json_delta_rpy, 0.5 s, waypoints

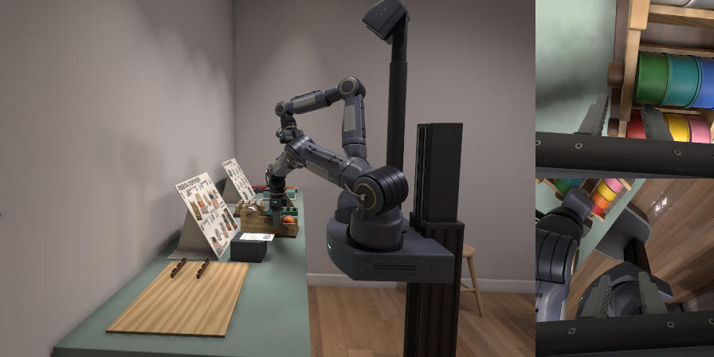R 278 -397 337, -26 28 -92, -75 -67 1, 34. L 364 -332 56, 0 0 -100, -10 -99 0, 40. Base. Camera 294 1159 444, 7 -99 -13, -100 -7 0

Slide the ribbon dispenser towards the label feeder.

{"right": {"position": {"x": 0.1, "y": -0.1, "z": -0.1}}, "left": {"position": {"x": -0.1, "y": -0.1, "z": 0.0}, "rotation": {"roll": -0.1, "pitch": -0.1, "yaw": 0.0}, "grip": 0.00}, "base": {"forward": 0.0, "left": -0.1, "turn_left": 0.0}}
